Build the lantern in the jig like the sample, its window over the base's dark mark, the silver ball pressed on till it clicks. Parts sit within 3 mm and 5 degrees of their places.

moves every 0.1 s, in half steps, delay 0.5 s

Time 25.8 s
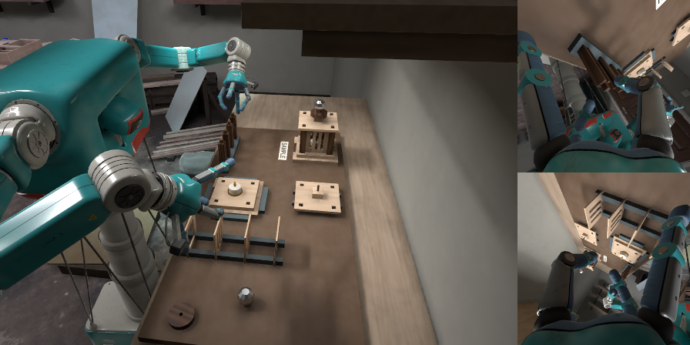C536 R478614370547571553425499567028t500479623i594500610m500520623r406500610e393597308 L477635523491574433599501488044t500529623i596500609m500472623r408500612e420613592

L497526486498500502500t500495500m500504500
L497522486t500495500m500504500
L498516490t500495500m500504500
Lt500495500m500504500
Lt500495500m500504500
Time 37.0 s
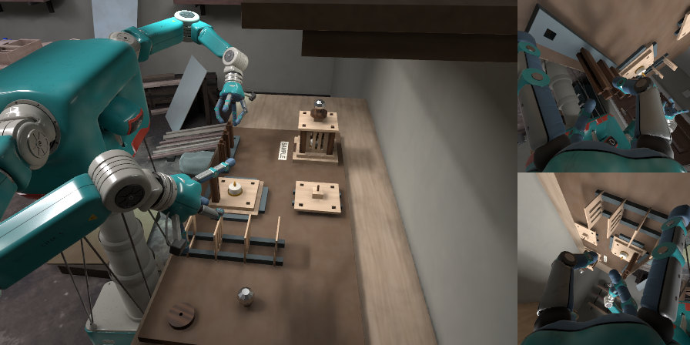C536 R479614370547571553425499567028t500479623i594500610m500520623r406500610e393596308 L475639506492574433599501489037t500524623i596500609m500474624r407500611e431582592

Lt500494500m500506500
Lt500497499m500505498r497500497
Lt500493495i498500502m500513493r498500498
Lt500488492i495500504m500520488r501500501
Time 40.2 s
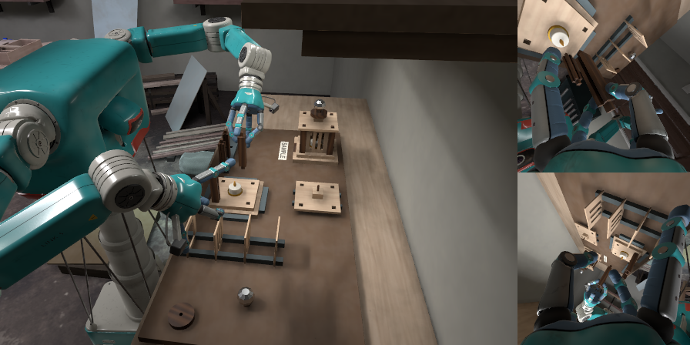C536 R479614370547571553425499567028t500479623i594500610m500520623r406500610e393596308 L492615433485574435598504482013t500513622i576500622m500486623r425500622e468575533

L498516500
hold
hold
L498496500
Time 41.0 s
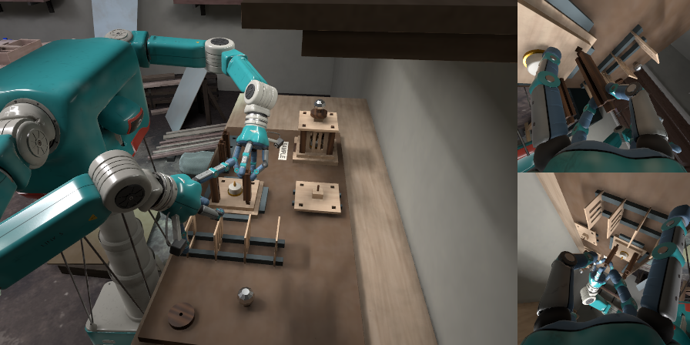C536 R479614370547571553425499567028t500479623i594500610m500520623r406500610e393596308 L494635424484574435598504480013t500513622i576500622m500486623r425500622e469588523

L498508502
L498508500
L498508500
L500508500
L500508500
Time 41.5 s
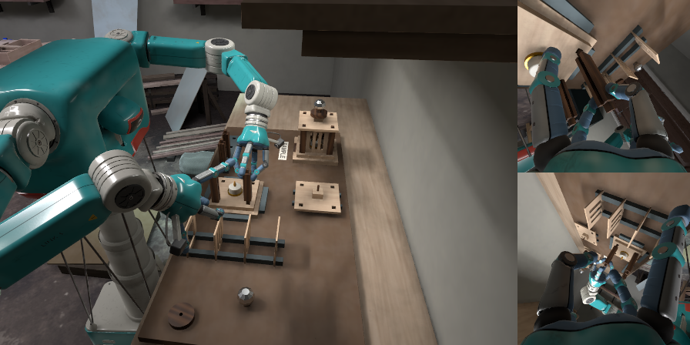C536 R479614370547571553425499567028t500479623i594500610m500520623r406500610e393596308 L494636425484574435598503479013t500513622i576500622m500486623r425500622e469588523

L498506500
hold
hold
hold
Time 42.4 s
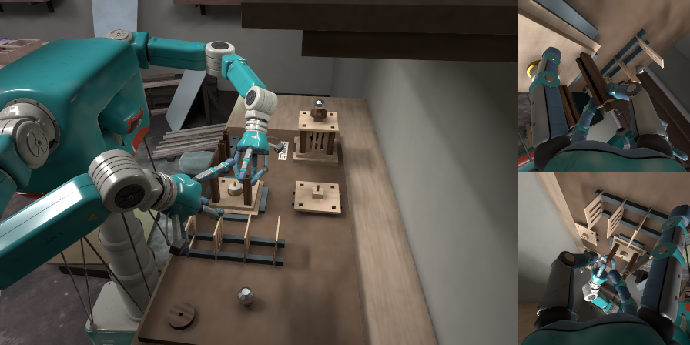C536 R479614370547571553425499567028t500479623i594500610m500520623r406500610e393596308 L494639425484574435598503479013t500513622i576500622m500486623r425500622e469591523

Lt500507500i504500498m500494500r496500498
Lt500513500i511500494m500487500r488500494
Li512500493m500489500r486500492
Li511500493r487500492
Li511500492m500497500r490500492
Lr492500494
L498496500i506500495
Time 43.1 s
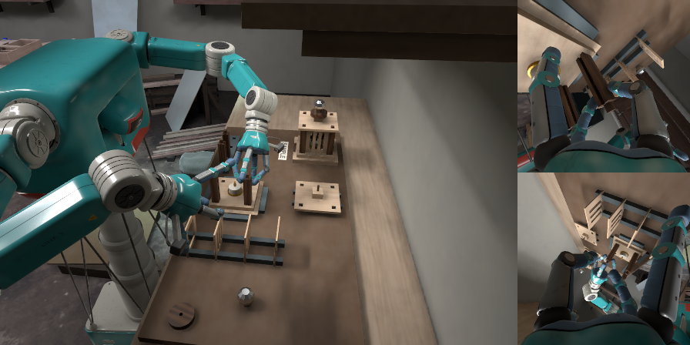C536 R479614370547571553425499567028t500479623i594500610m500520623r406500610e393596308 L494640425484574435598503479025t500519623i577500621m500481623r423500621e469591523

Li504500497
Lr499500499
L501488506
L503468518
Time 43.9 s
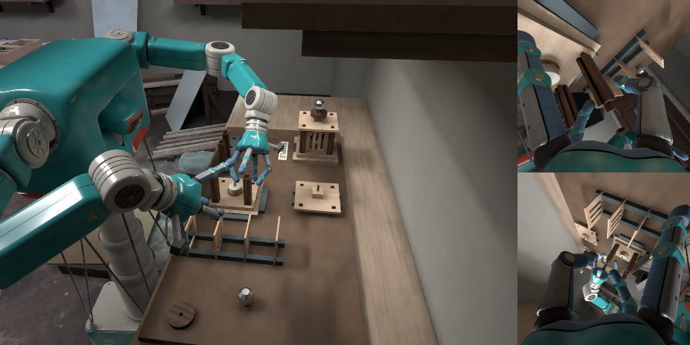C536 R479614370547571553425499567028t500479623i594500610m500520623r406500610e393596308 L494639425484574435598503479043t500528623i597500608m500471623r404500609e469591523

L468492600500496500500e475490601
L468492596e468490596
L468494596500498500500e463492591
L468494598500496500500e454492590
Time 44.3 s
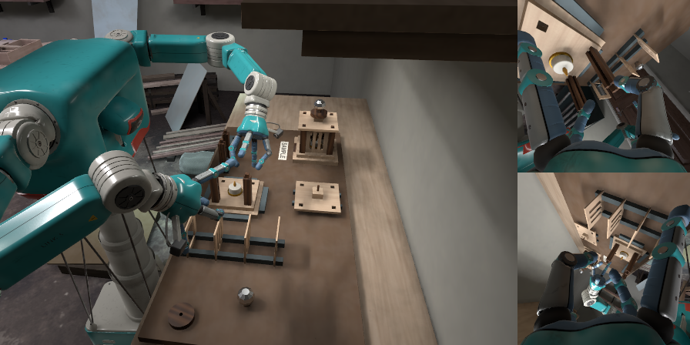C536 R479614370547571553425499567028t500479623i594500610m500520623r406500610e393596308 L493632435484574435598503479043t500528623i596500609m500471623r405500610e469586532

L468494600500496500500e448490588
L470492597500496498500
L470496596
L470494596502498500500
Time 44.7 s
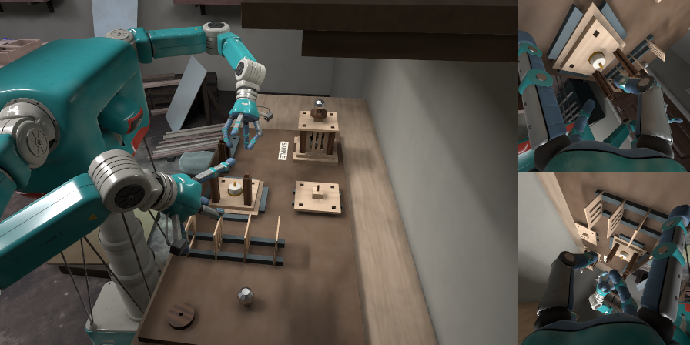C536 R479614370547571553425499567028t500479623i594500610m500520623r406500610e393596308 L486630457487574434598502482043t500528623i596500609m500471623r405500610e463583554

L472500587502498500500e433486562
L475512560500498500500
L483522528
L493524503
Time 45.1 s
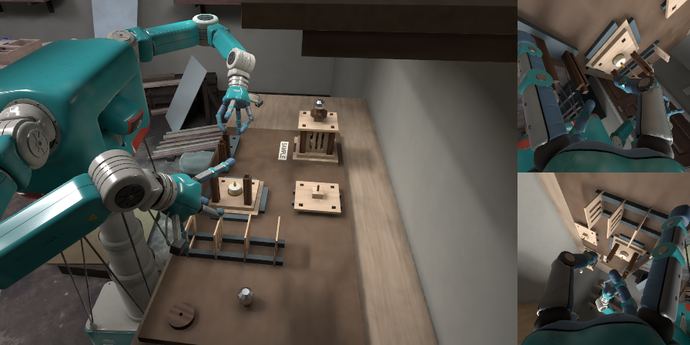C536 R478614370547571553425499567028t500479623i594500610m500520623r406500610e393596308 L480629478490573433599501486043t500528623i596500609m500471623r405500610e452581574

L497520493
hold
L498502498
hold
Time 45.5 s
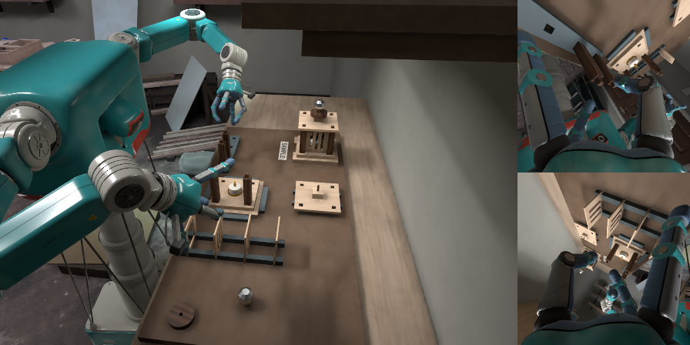C536 R478614370547571553425499567028t500479623i594500610m500520623r406500610e393597308 L474631494491574433599501488043t500528623i596500609m500471623r405500610e438579587

hold
L498508492500498500500t500496500m500505500r498500498
L497520486502498500500
L495526485t500496500m500505500
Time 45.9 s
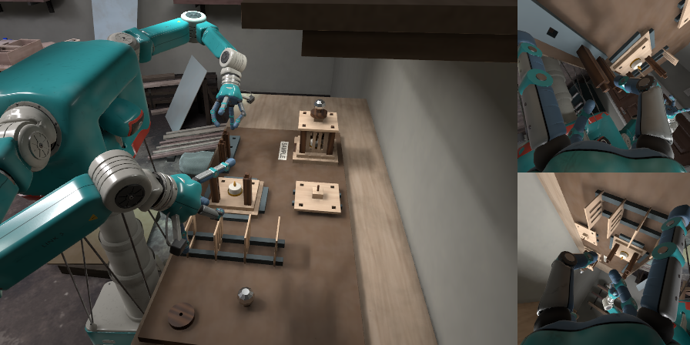C536 R479614370547571553425499567028t500479623i594500610m500520623r406500610e393597308 L474635493491574433599501487043t500528623i596500609m500471623r405500610e438581587

L495524485t500496500m500505500
L495522487t500496500m500505500r498500498
L496514491t500496500m500505500
L497506494502498500500t500496501m500505500
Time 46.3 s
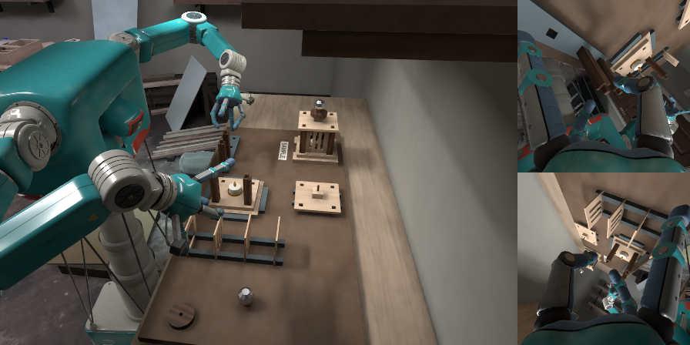C536 R478614370547571553425499567028t500479623i594500610m500520623r406500610e393597308 L474637492491574433599501488040t500526623i596500609m500473623r405500610e439581587

Lt500496501m500505500
L500498500500500500500t500495500m500506500
Lt500494500m500506500
Lt500494500m500506500
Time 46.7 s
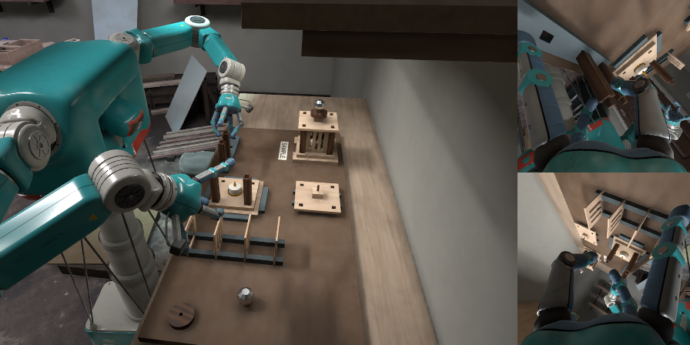C536 R478614370547571553425499567028t500479623i594500610m500520623r406500610e393597308 L473642489491574434599501488029t500522623i596500609m500479623r406500610e441585585

Lt500499499m500502499
Lt500495496i499500501m500510494r499500499
Lt500490493i496500503m500517489r501500501
Lt500486492i494500505m500520488r504500503
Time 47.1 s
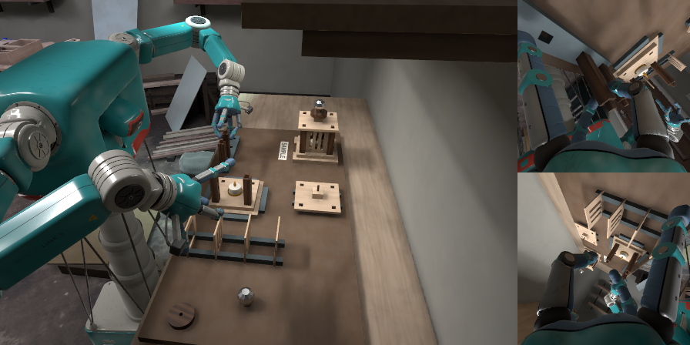C536 R478614370547571553425499567028t500479623i594500610m500520623r406500610e393597308 L473643489492575434599501489019t500516623i596500609m500484624r406500611e442585584

Lr506500504
L498492500i495500504m500518490r506500504
L498466500i495500504r506500504
L500436498i494500504r506500504
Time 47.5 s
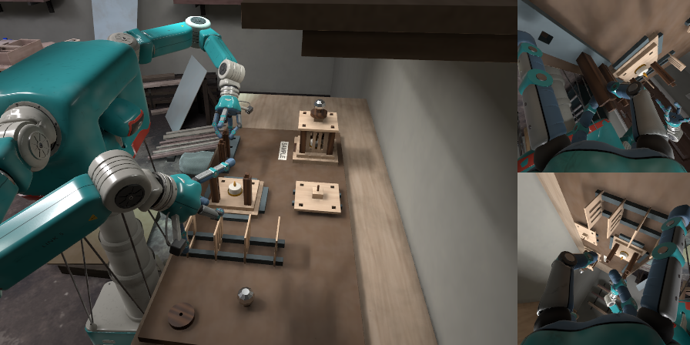C536 R478614370547571553425499567028t500479623i594500610m500520623r406500610e393597308 L473643489492575434599501489015t500515623i596500609m500487623r406500611e442585584

L501412496i494500504r506500503e496456501
L504400489500502500500i496500502r506500503e503452493
L519414460500504500500i496500502r506500503e530464468
L537440430500504500500i496500502r505500503e558480440
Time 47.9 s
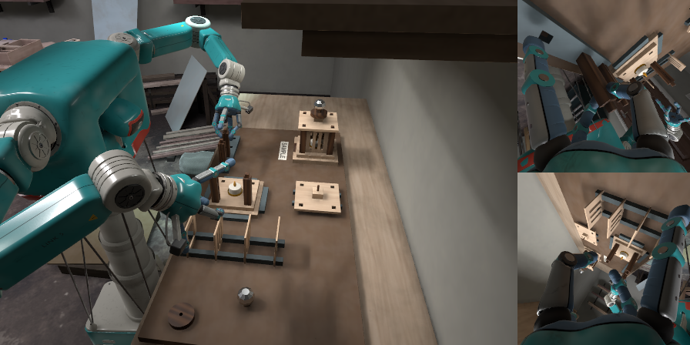C536 R479614370547571553425499567028t500479623i594500610m500520623r406500610e393597308 L473642489491575434599501489014t500514622i590500614m500487622r413500615e442585584

L550466409i495500503r505500502
L552484400
L550496401500502498500
L550502403e556504402
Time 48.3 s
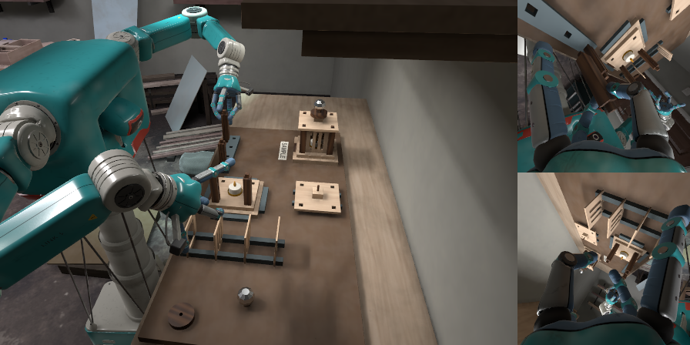C536 R478614370547571553425499567028t500479623i594500610m500520623r406500610e393597308 L474623487491575434599501488013t500514622i583500618m500487622r420500619e441576584

L549512405500502498500
L544528412
L526556446500502500500
L509572482
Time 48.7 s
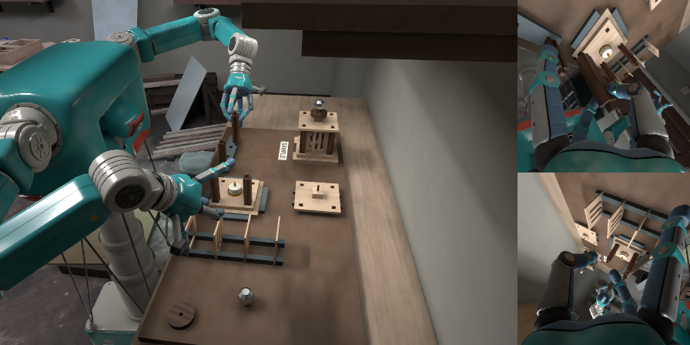C536 R479614370547571553425499567028t500479623i594500610m500520623r406500610e393597308 L485617467490575434599501486013t500514622i579500621m500487622r425500622e455575569

L500562500500500498500e503532493
L498540500e498516502
L498518500
L498506500
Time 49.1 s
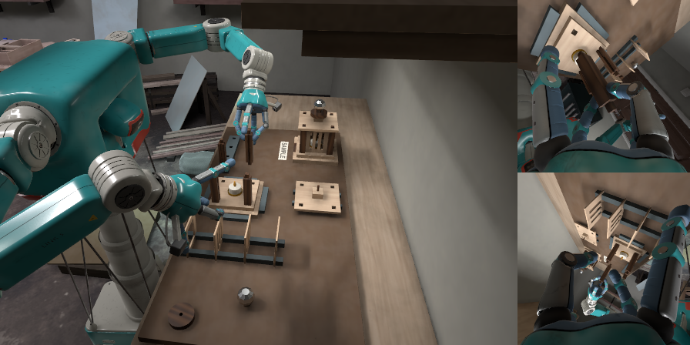C536 R479614370547571553425499567028t500479623i594500610m500520623r406500610e393597308 L495622447489575435599501484013t500514622i578500621m500487622r425500622e466578547

hold
hold
hold
L500500502
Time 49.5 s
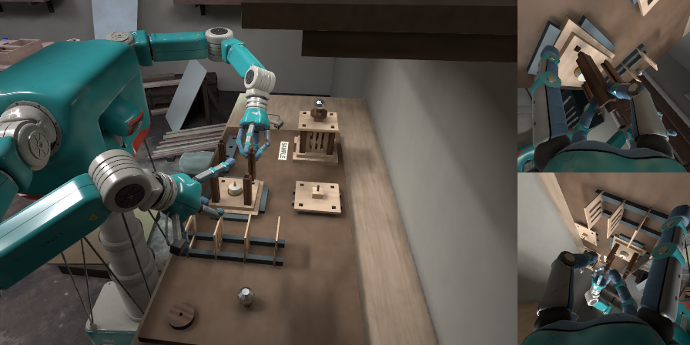C536 R478614370547571553425499567028t500479623i594500610m500520623r406500610e393597308 L495635446489575435599500483013t500514622i578500621m500487622r425500622e467585544

L501504506498500502500
L501508506
L500508502
L498508500
L498508500
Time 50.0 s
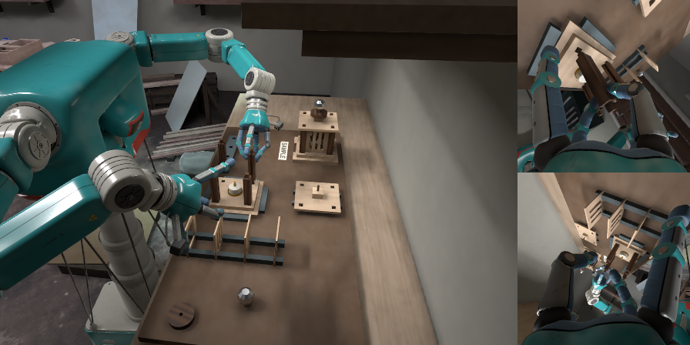C536 R479614370547571553425499567028t500479623i594500610m500520623r406500610e393597308 L496635446489575435599500483013t500514622i578500621m500487622r425500622e467586544

L498508500
L498508500
L498506500
L498502500
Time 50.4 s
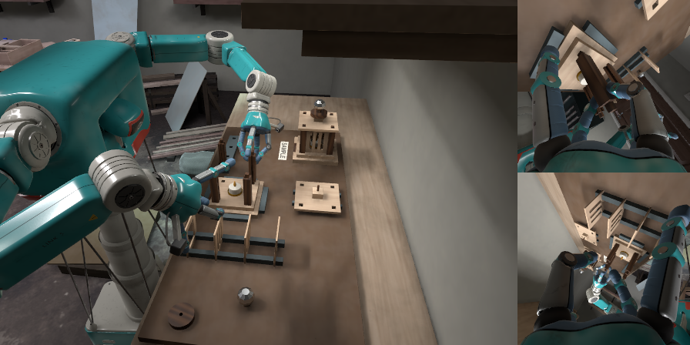C536 R479614370547571553425499567028t500479623i594500610m500520623r406500610e393597308 L496637447488575434599501483013t500514622i578500621m500487622r425500622e467588544

hold
hold
Lt500491495m500513493
Lt500497499m500504498
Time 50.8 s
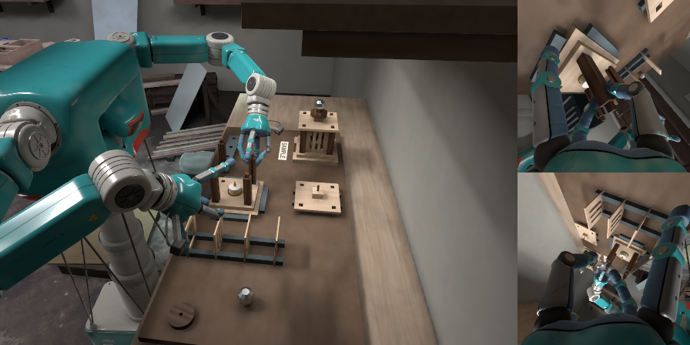C536 R479614370547571553425499567028t500479623i594500610m500520623r406500610e393597308 L496639447488575434599501483013t500514622i578500621m500487622r425500622e466589544

Lt500501500m500499500
Lt500502500m500498500
Lt500503500m500497500
Lt500504500i501500499m500495500r499500499
Lt500513500i509500494m500486500r489500494
Lt500511500i514500491m500488500r487500493
Li513500491r483500490
Li510500493
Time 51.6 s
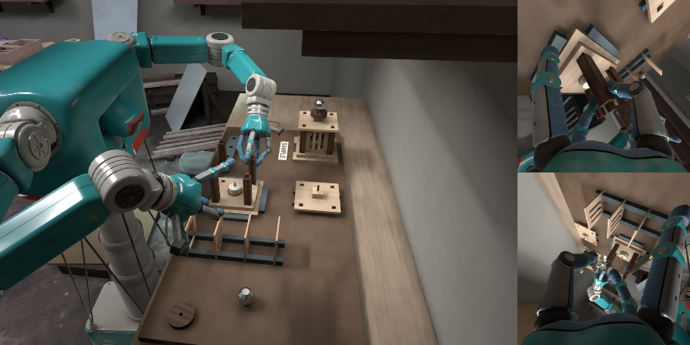C536 R479614370547571553425499567028t500479623i594500610m500520623r406500610e393597308 L496640447488575435599501483018t500516623i578500621m500485623r425500622e466589544

Li507500495
Lr495500496
L500492502i502500498
L501472514
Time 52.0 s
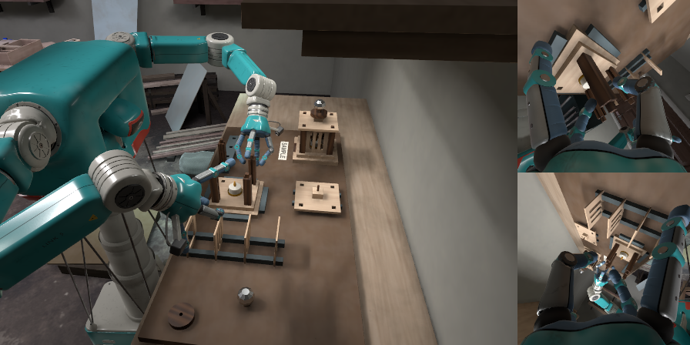C536 R479614370547571553425499567028t500479623i594500610m500520623r406500610e393597308 L496640447488575435599501483040t500527623i587500616m500474623r416500617e466589544

L496454531i502500498
L474456556i503500497e480468563
L451468573i502500498e469470581
L438480581500498500500i502500498e459476592
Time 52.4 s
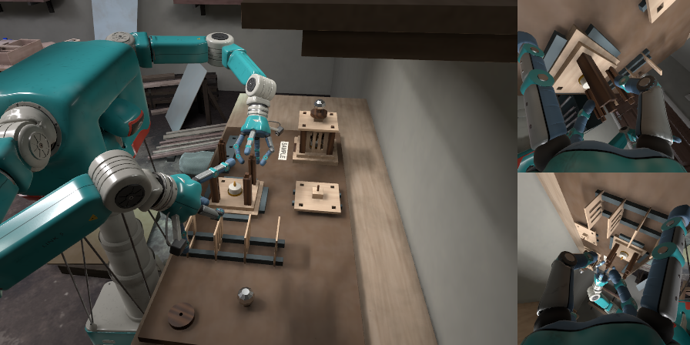C536 R479614370547571553425499567028t500479623i594500610m500520623r406500610e393597308 L496640447488575435599501483044t500529623i595500610m500472623r406500610e466589544

L434484582498498500500e450482591
L432490580e445488584
L437492573i502500498e442486578
L446508555
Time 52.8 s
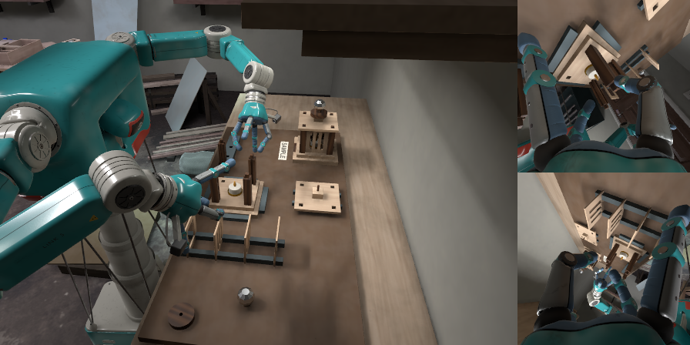C536 R479614370547571553425499567028t500479623i594500610m500520623r406500610e393597308 L493632456489575435599501484044t500529623i594500611m500472623r404500609e464585551

L461518530
L478526504i502500498
L492522491
L498512492i502500498
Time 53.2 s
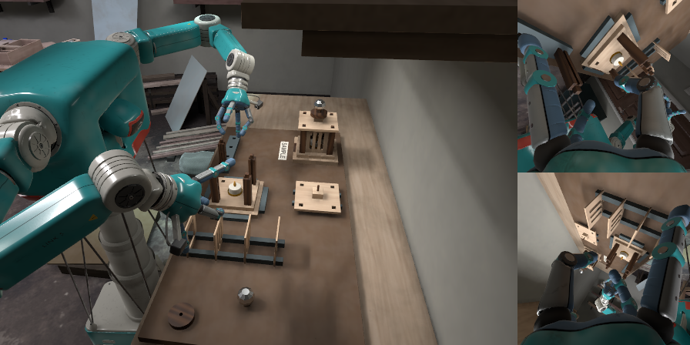C536 R479614370547571553425499567028t500479623i594500610m500520623r406500610e393597308 L479630474489574434599501485044t500529623i593500611m500472623r404500609e454580571

Li504500496
hold
hold
L498508492500498500500t500496500m500504500
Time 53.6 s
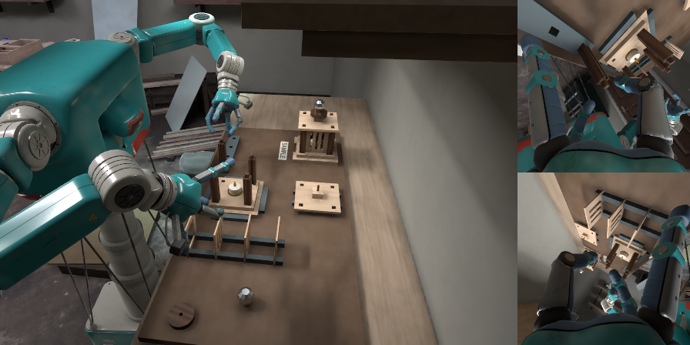C536 R478614370547571553425499567028t500479623i594500610m500520623r406500610e393597308 L472634479489574434599501484044t500529623i592500612m500472623r404500609e447581579

L497520486500496500500
L495526485498496500500t500496500m500504500
L495524485t500496500m500504500
L496518489500498500500t500496500m500504500
L498514492t500496500m500504500
